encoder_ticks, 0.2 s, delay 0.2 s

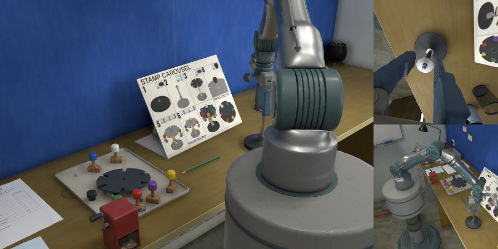R joints 39 56 80 0 45 74, 536 -406 141, -1 0 -100, 93 -38 -1, 45. Torso joints 260. Base. Camera -465 636 755, 74 -52 -43, -58 -81 -1
2488,2681,2958,2046,2557,2886,45,260,0,0,2048

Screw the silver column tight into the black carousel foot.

2472,2663,2999,2042,2534,2285,45,260,0,0,2048
